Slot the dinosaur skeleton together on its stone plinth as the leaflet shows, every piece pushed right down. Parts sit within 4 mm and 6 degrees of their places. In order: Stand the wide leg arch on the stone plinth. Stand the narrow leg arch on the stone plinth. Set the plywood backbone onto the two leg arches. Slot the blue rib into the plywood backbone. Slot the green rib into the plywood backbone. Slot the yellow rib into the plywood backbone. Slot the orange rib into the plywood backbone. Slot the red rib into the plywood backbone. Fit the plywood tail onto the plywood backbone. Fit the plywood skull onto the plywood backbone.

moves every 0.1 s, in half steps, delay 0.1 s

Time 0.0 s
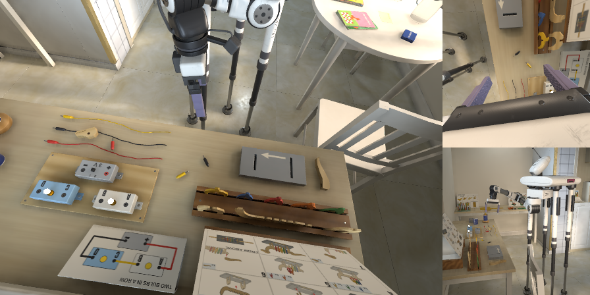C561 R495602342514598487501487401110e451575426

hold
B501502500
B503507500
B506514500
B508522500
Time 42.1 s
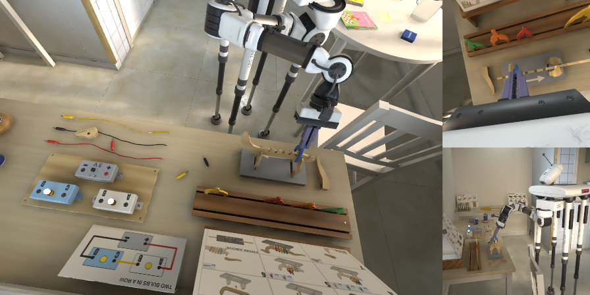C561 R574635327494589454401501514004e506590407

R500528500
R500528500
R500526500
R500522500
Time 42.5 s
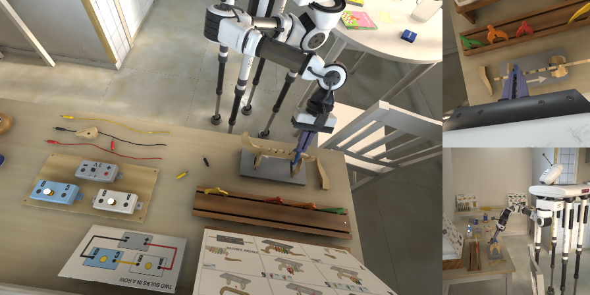C561 R574640327494589454401501514004e506592407

R499520502
R499516502
hold
R500502500
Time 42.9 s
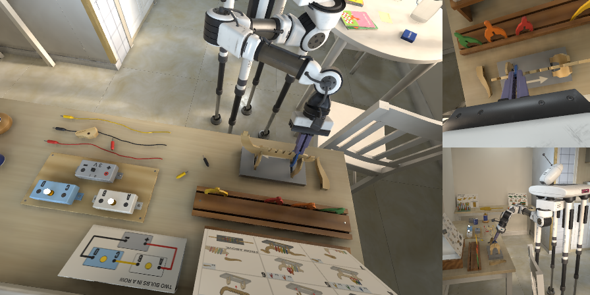C561 R574644327494589454401501514004e506595407

hold
hold
hold
R500502500500500500510
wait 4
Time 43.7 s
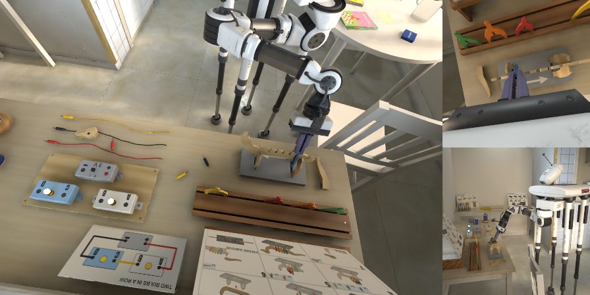C561 R574644327494589454401501514015e505595407

hold
R500496500
R500474500e504480502
R501450498500502500500e507466499
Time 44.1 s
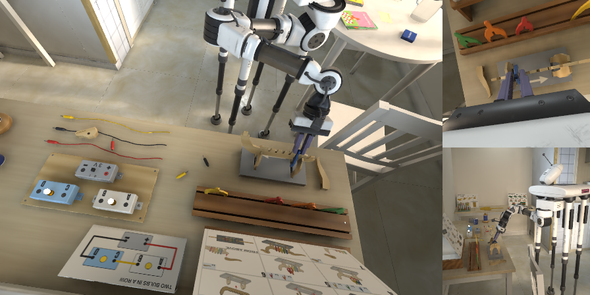C561 R574643327494589454401501514014e506595407

R507434490501510498500e513458484
R515434480501520498517
R522458470503530499500
R526486465503536497500
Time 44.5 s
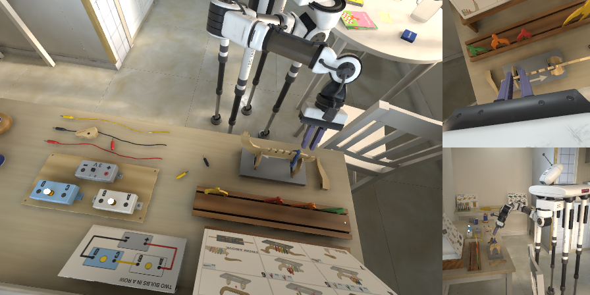C561 R577630323489589456404501527019e510584400

R528502462503538497500
R528504462502540496500e547472433
R529504464501540498500
R529504464501540498500
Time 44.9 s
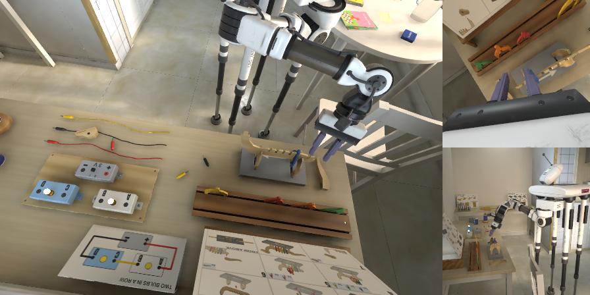C561 R583631315479590463416503554031e520579386

R529504464503540497500
R529504464503538497500
R529506464502538496500
R529508464502538496500e553498449
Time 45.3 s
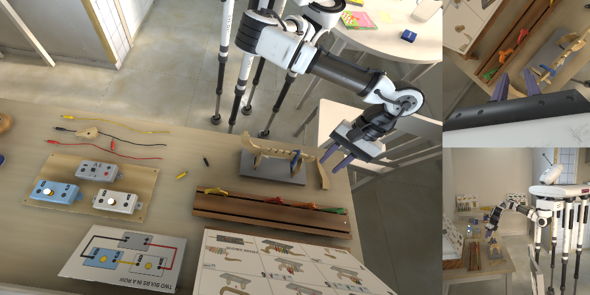C561 R589631307471591472435503576031e530578373

R529512464502540496500e556498450
R529514464501540498500
R529516464503538499500
R530518465503538497500
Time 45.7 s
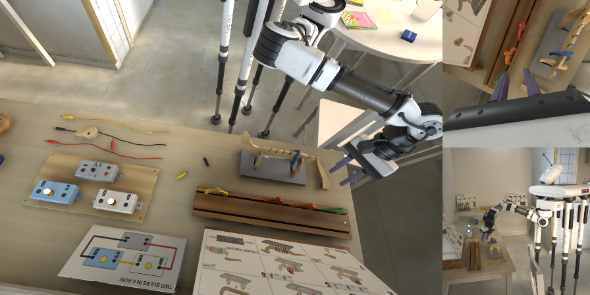C561 R595634300466592483459502591031e542579363

R531522463502540496500
R530526465502540496500
R530528465502538496500e557520464
R530530465501538498500e561520465
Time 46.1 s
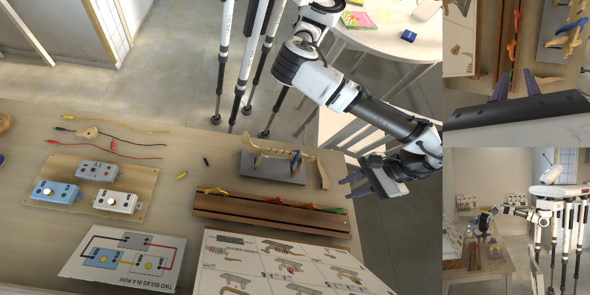C561 R601639293465593494484501599031e551583356

R530534465501536498500e557526470
R529542469502534496500
R518554479501524498500
R509562489500512500500
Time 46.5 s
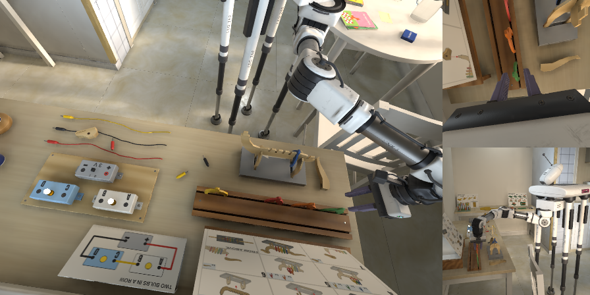C561 R607647286466594504510499599031e563589349

R504558495500504500500
R501548498e498518499
R500528500
hold
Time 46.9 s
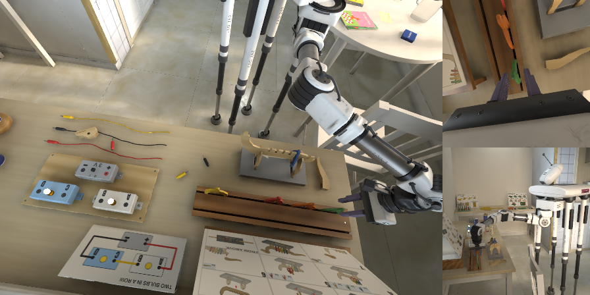C561 R608658285466594506514499599031e566595347

R500500500
hold
R500500500500500500468
hold
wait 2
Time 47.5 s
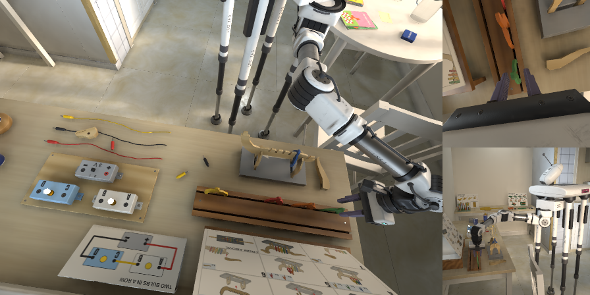C561 R608659285466594506514499599019e566596347

hold
hold
R500496500
R500474500
